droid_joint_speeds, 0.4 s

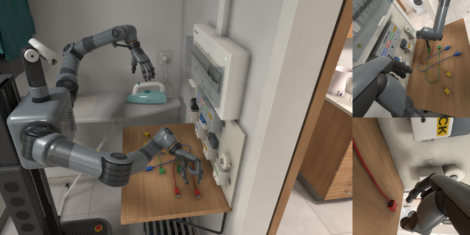R joints 77 48 -91 99 30 -104 72, 636 -216 59, -2 -72 -69, 96 -20 19, 18, tips 17 22 124, 26 70 125, 6 44 75, -13 40 67. L joints 71 112 -36 116 133 -78 -18, 450 299 335, 2 7 -100, -60 80 4, 96, tips 17 13 122, 29 -106 123, 6 -107 125, -18 -107 121. Torso joints 593. Base. Camera 420 -981 815, 15 85 -50, 99 -16 3

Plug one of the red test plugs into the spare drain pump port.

[-0.11, -0.07, -0.08, -0.26, -0.11, 0.23, 0.01, 0.82, 0.000, 0.000, 0.000, 0.000, 0.000, 0.000, 0.000, 0.000, 0.000, 0.000, 0.000, 0.000, 0.00, 0.01, 0.00, 0.00, 0.01, 0.00, -0.01, 0.00, 0.000, 0.000, 0.000, 0.000, 0.000, 0.000, 0.000, 0.000, 0.000, 0.000, 0.000, 0.000, 0.000, 0.000, 0.000, 0.000]
